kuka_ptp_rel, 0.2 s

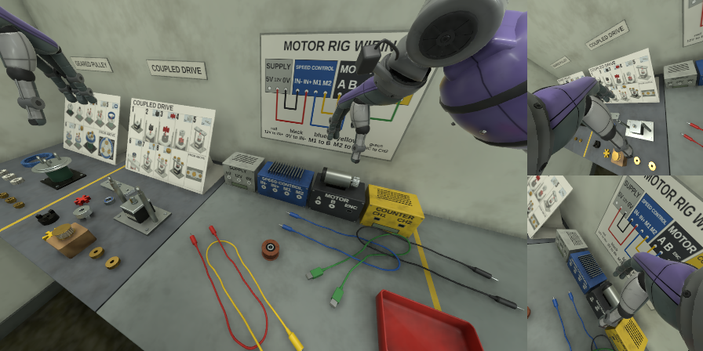R joints 111 60 -48 119 -110 103 -128, 493 -247 273, 1 0 -100, 100 -8 1, 87, tips 15 -5 124, 23 95 126, 6 99 125, -10 40 66. L joints 119 44 -40 95 65 -112 35, 542 251 363, 0 0 -100, -100 0 0, 96, tips 15 12 123, 21 -106 124, 4 -106 125, -13 -107 122. Torso joints 400. Base. Camera 182 -16 445, 79 -15 -59, -18 -98 0

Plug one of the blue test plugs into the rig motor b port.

R: PTP_REL {A1 -0.60, A2 0.35, A3 -4.94, A4 6.82, A5 -3.16, A6 2.44, A7 13.62}
R: GRIP(66.1)
R: SET_thumb({thumb_x 0.0, thumb_y 6.6, thumb_z 0.0})
R: SET_index({index_x -0.8, index_y -6.2, index_z -0.1})
R: SET_middle({middle_x 0.0, middle_y -6.7, middle_z 0.0})
L: PTP_REL {A1 -0.23, A2 0.11, A3 0.02, A4 0.21, A5 0.03, A6 0.07, A7 0.09}
SET_torso({t1 1.0})
